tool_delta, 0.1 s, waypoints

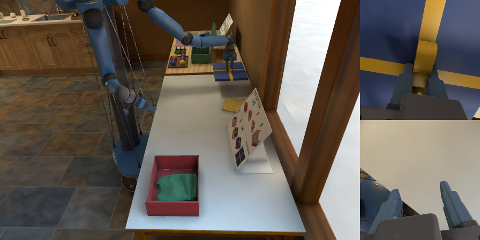R -221 775 1281, 54 71 46, 65 0 -76, 60. L 333 813 1862, 0 100 0, -100 0 4, 23. Base. Camera 974, -3 56 83, 100 6 0

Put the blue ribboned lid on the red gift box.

R500500500500500500500 L528526501500500500495 B500500500
